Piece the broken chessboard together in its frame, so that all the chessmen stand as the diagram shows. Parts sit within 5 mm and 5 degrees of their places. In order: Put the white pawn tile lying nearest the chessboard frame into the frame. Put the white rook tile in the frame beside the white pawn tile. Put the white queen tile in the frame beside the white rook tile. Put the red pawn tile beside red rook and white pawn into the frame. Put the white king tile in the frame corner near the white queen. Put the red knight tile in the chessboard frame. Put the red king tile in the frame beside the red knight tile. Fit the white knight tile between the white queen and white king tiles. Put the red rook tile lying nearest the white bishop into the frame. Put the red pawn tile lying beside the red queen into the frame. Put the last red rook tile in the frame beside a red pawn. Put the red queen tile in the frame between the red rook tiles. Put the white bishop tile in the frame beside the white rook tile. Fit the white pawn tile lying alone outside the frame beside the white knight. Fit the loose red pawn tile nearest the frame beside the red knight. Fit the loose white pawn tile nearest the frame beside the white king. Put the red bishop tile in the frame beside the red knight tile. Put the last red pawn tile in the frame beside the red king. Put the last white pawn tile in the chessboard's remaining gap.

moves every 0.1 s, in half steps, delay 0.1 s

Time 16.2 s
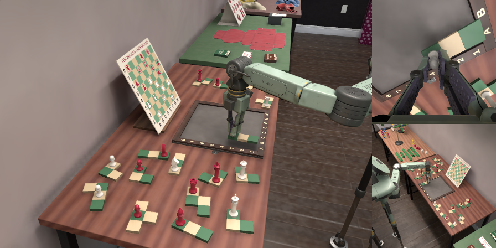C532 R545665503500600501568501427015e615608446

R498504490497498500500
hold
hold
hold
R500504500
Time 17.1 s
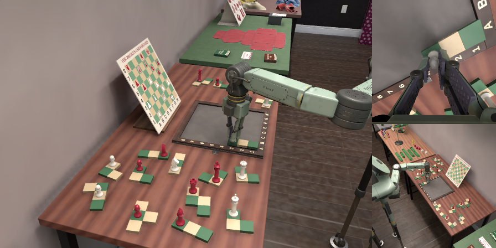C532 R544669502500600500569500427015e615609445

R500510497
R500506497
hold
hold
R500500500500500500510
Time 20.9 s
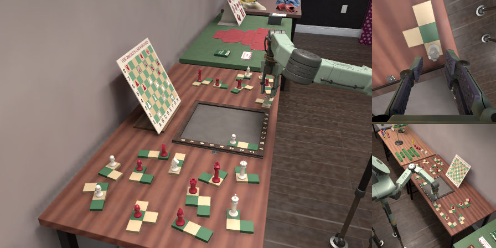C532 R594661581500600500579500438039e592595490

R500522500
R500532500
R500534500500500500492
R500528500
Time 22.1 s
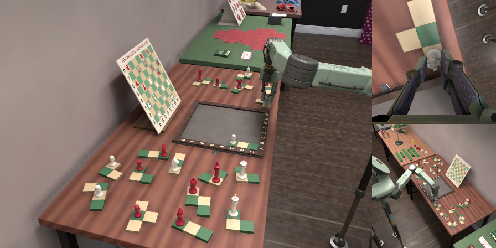C532 R594670581500600500579500438021e591599491

hold
hold
hold
hold
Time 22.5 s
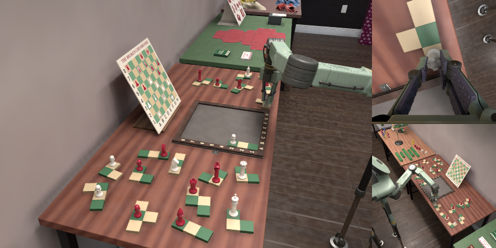C532 R594670581500600500579500438020e591599491

R500498500
R500488500
R500474500
R500458500
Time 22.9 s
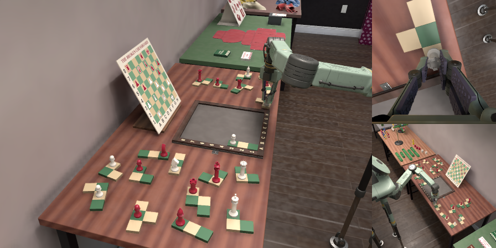C532 R594667581500600500579500438019e591598491

R500450500
R500456500
R500468500
R500484500
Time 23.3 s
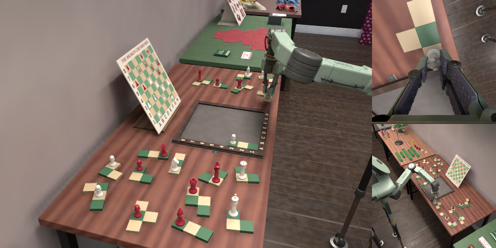C532 R594659581500600500579500438019e592595490

R500494500
hold
hold
R498498493
R494496480
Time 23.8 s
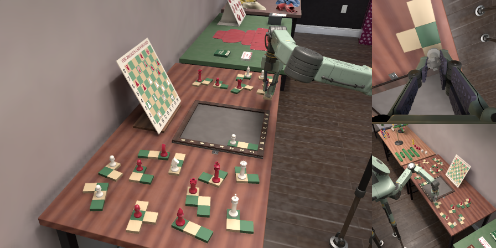C532 R594657580500600500579500438019e593593490

R482492452500498500500
R471490423500496500500
R460490399500496500500
R457492385500496500500
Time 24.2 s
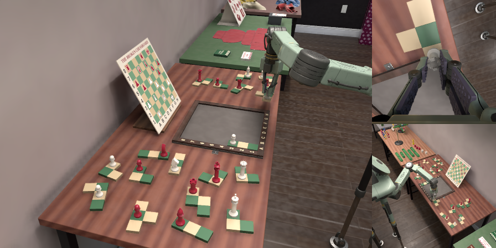C532 R589655568500600500580500440019e598594475

R454496377499494499500
R455500381499494499500
R452500378499494501500
R455502378499496501500
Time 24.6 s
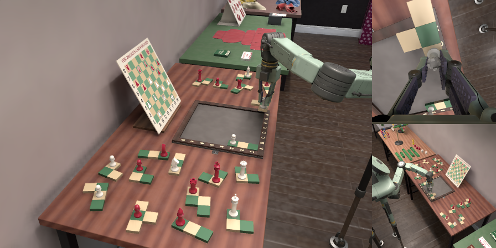C532 R579655542500600501582500443019e610597454

R455508381500496500500
R454518380499494499500
R459530392
R466538410499496501500
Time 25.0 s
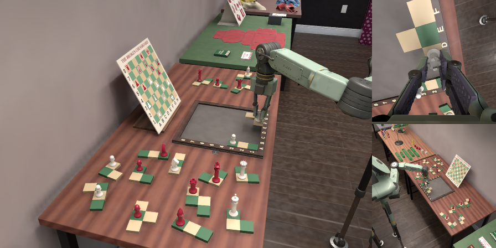C532 R570657516501600501584500446019e622601441

R477532440
R488518469
R495508490
hold
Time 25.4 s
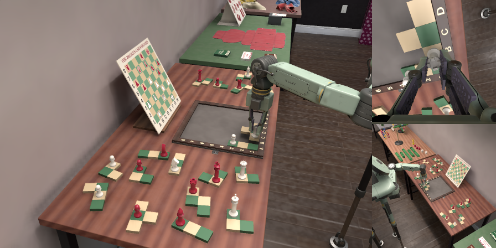C532 R566663505500600500585500447019e626604438

hold
hold
hold
R500504500
R500512500
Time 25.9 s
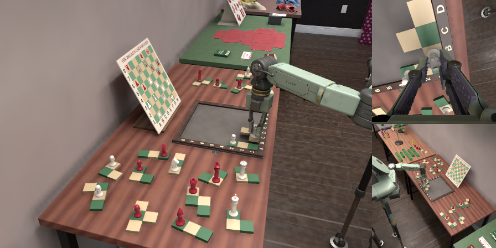C532 R566664505500600500585500447019e626604438

R501518501
R500518500
R500516497
R501510496
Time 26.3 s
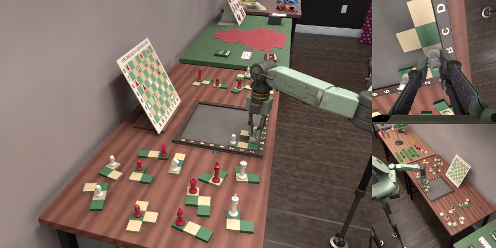C532 R566667505500600500585500447019e626606437

hold
R501502499
R500502500
hold
R500502500500500500510
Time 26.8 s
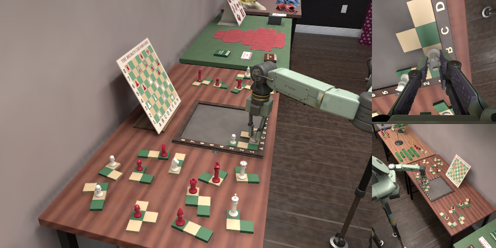C532 R566668504500600500585500447019e626606437

hold
hold
hold
R500498500
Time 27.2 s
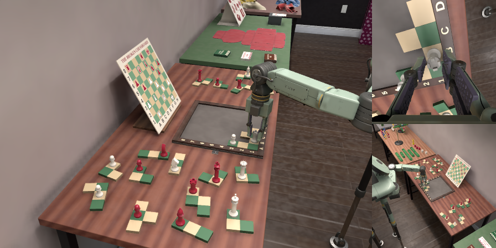C532 R566668504500600500585500447030e626607437

R500492500
R500482500
R500462500
R500444497500498500510
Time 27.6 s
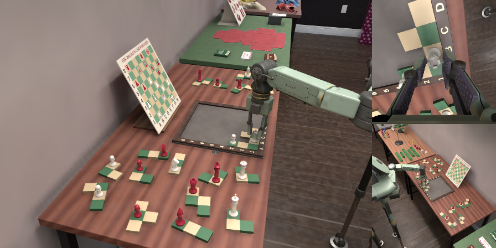C532 R566664504500600500585500447030e626604437

R494434483500494500500
R486438465500490500500
R475458436500482500500
R465478409500474500500
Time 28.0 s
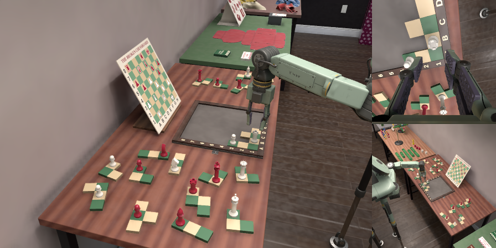C532 R563651497499600500589501454040e630599436

R459492392500468500500
R457498388500466500500
R460502388499468499500
R458506387499468499500
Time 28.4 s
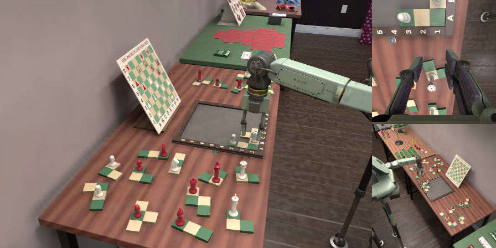C532 R554650473500600501597500477040e635599433

R462516401499470501500
R469526419499476501500
R480526448499484501500
R489520473499492501500
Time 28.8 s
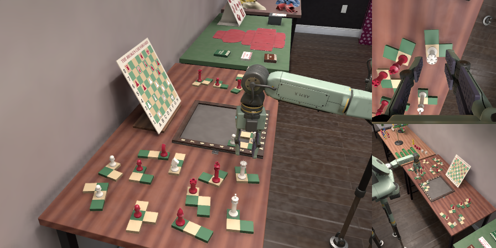C532 R548655455500600501600500495040e635602433

hold
R499502499
hold
hold
R500512500
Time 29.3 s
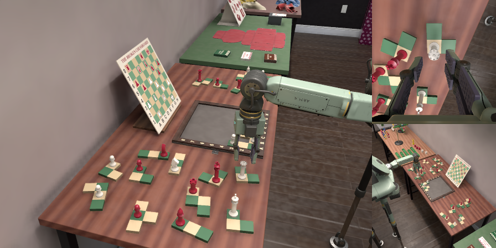C532 R547656454500600500600500496040e635603433

R500526500
R500538500
R500542500500500500492
R500536500
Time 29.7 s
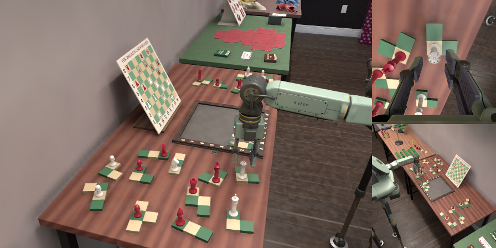C532 R547662454500600500600500496040e635606432

R500526500
R501514501
hold
R500500500
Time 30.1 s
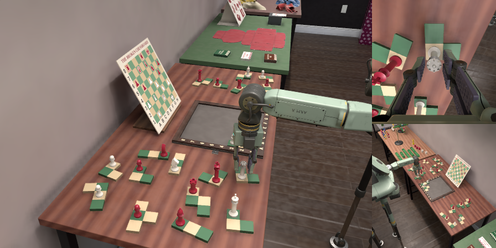C532 R547667454500600500600500496032e635608432

R499500499500500500468
hold
hold
hold
